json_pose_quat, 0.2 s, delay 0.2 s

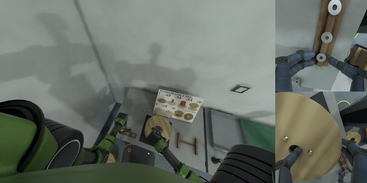R 278 -111 127, 1 1 -100, -87 49 0, 96, tips 0 -56 145, 12 58 147, -12 57 147. L 282 181 11, 0 0 -100, -100 5 0, 29, tips 0 24 129, 12 -23 131, -12 -22 130. Base. Camera 102 11 1033, 55 9 -83, 15 -99 0
{"right": {"position": [0.278, -0.111, 0.127], "rotation": [0.007, -0.504, 0.864, 0.002], "gripper": 0.096, "thumb": [0.000, -0.056, 0.145], "index": [0.012, 0.058, 0.147], "middle": [-0.012, 0.057, 0.147]}, "left": {"position": [0.282, 0.181, 0.011], "rotation": [0.001, -0.690, 0.724, -0.001], "gripper": 0.029, "thumb": [0.000, 0.024, 0.129], "index": [0.012, -0.023, 0.131], "middle": [-0.012, -0.022, 0.130]}, "base": [0.000, 0.000, 0.000]}

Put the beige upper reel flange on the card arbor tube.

{"right": {"position": [0.277, -0.112, 0.116], "rotation": [0.008, -0.504, 0.863, -0.001], "gripper": 0.080, "thumb": [0.000, -0.026, 0.144], "index": [0.012, 0.032, 0.147], "middle": [-0.012, 0.032, 0.147]}, "left": {"position": [0.281, 0.181, 0.011], "index": [0.012, -0.023, 0.130], "middle": [-0.012, -0.022, 0.131]}}
